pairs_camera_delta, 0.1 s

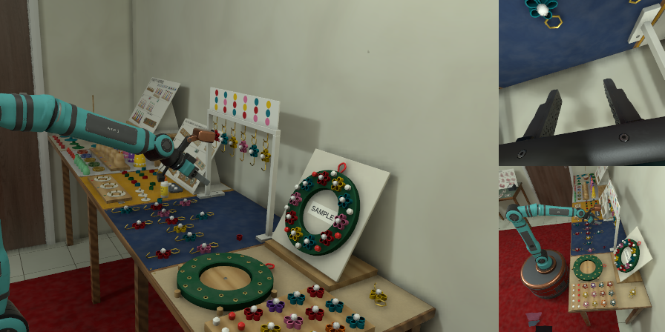R -176 47 1501, 58 49 65, -56 -34 75, 56. Base. Camera 601, 6 -96 -26

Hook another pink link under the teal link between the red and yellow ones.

position x=-36 y=+16 z=+50 rotation rx=-5.2 ry=-3.4 rz=+5.6 | base forward=+0 left=+0 turn_left=+0.0
